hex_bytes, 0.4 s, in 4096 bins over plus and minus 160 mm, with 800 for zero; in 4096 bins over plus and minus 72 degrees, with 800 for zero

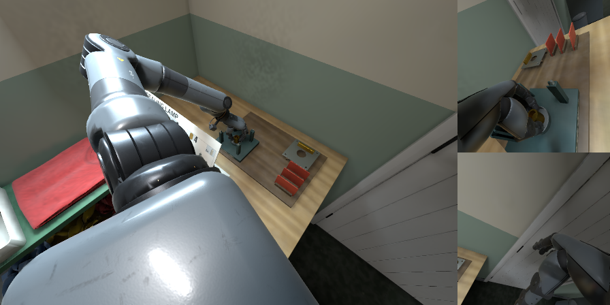R 472 138 212, 0 100 0, 86 0 51, 96, tips 17 -13 122, 29 106 123, 6 107 125, -18 107 121. L 35 642 535, 0 100 0, -100 0 -7, 22, tips 17 -28 124, 25 -66 125, 6 -67 124, -13 -40 67. Base. Head 59 55. Camera 699, 0 82 57, 100 0 0

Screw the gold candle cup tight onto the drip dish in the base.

8008008008008008000008008008008008008008008008008008008007FB8078037FF7FDADBF6E8136F87A77F18527DB8008837DB8018007D8800800800800800
